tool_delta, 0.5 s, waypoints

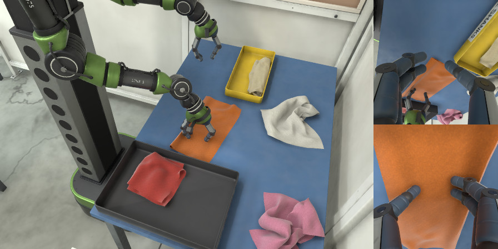R 41 874 703, 0 100 0, -94 0 35, 49, tips 0 -34 146, 12 32 146, -12 32 146. L 80 740 1014, 5 99 -14, 100 -5 5, 29, tips 0 23 145, 12 -23 147, -12 -22 146. Base. Camera 892, 0 75 66, 100 0 0

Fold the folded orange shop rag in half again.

R495528502499500526499t500501499i500500501m500500500 L500500500500500500501t500501500i500500500m500500500 B500500500
